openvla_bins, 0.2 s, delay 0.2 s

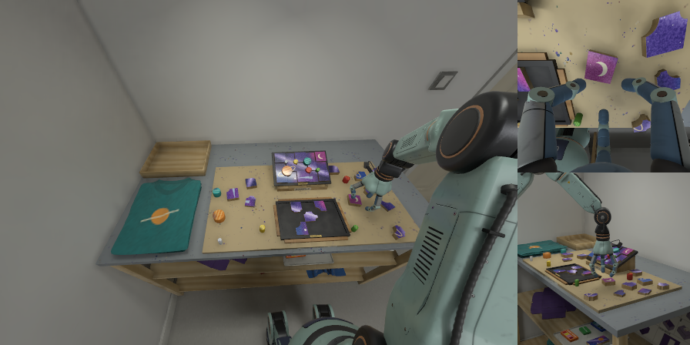R 436 112 715, 0 67 74, 89 33 -31, 60, tips 0 -38 147, 33 19 147, -33 19 147. Base. Camera 678, 0 -68 -74

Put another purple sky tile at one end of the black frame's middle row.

128 128 128 128 128 128 107 128 128 128 128 128 128 128 128 128 129 106 128
